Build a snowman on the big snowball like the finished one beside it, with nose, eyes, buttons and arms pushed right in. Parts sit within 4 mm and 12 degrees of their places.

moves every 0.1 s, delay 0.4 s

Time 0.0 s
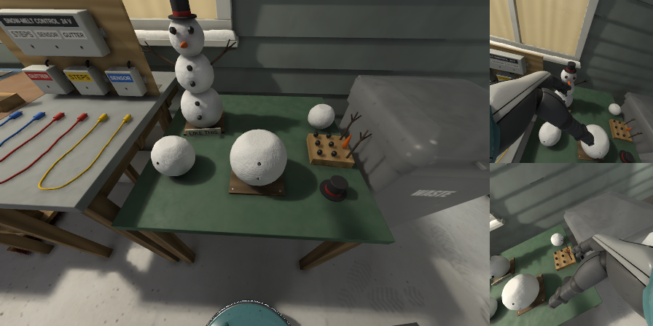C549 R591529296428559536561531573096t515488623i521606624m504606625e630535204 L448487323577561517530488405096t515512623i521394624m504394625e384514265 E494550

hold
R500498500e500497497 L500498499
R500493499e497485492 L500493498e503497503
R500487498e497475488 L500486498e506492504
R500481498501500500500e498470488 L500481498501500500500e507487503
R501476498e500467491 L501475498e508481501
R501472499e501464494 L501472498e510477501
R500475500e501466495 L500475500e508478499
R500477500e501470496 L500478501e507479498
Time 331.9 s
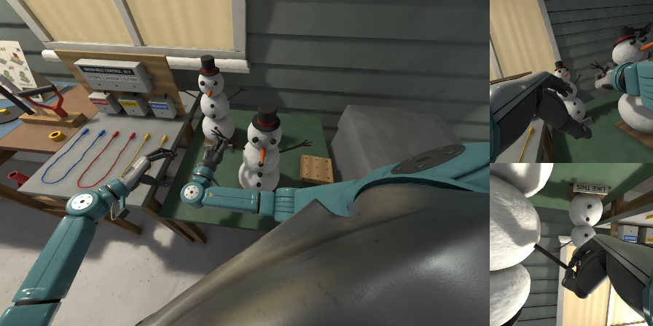C554 R484601352554443562467553578000t517535606i519554608m507545563e532605292 L437616329564565541487562423085t515503625i521403625m504404625e407596221 E467554

R501502500t501503499
Rt500501499i500499499
Rt500499500i500501500
Ri500502500
Rt500498500i500503500
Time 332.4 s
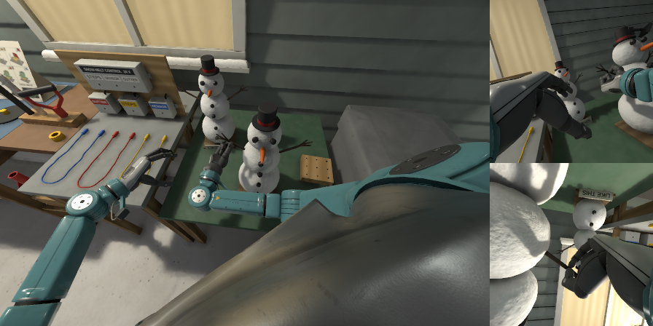C554 R488605352552441562469555577000t517535606i519554608m507545563e536607291 L437616329564565541487562423085t515503625i521403625m504404625e407596221 E467554

Rt500494501i499508500m500499504
Rt500491501i499510500m500498507
Rt500495501m500499509
Rt500499500
Rt500501499m500501505
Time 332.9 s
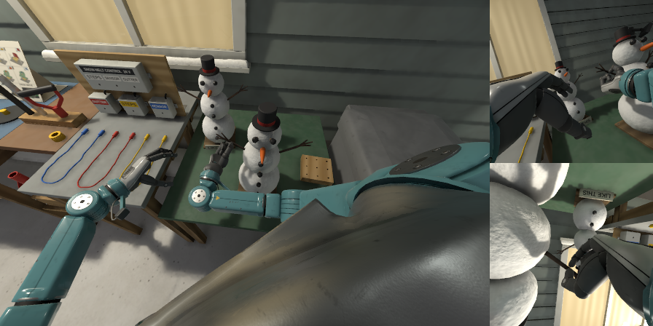C554 R488605352552441562469555578002t517534606i519556608m507545563e536607291 L437616329564565541487562423085t515503625i521403625m504404625e407596221 E467554

hold
hold
R494507493
R488514485499500500500
R485518480497499498500
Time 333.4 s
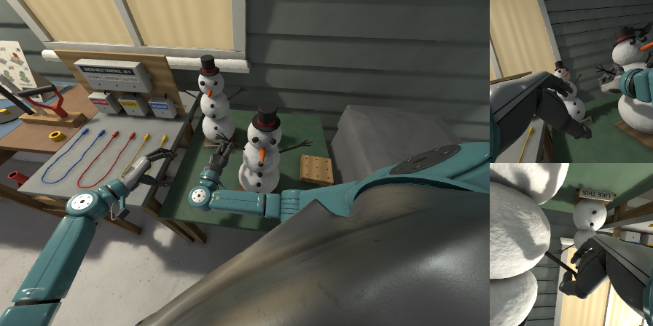C554 R488605352552441562469555578011t517528607i518565608m507544573e536607291 L437616329564565541487562423085t515503625i521403625m504404625e407596221 E467554

R486520479495498495500
R490521480492496491500
R494520481489494489500t500503500i500497500
R497518483487492488500t500505500i500495500
R500516485487492488500i500495500
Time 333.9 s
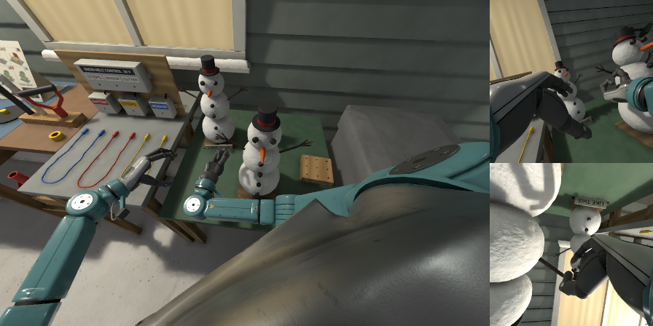C554 R483611346550442564470558576011t517529606i518565608m507544574e532607288 L437616329564565541487562423085t515503625i521403625m504404625e407596221 E467554

R503515486488492488500i500495500
R505513487488492489500t500502500i501495500
R507512488487492489500i501495500
R508511488487492489500t500502500i501494500
R509511488488491489500t500503500i500495499
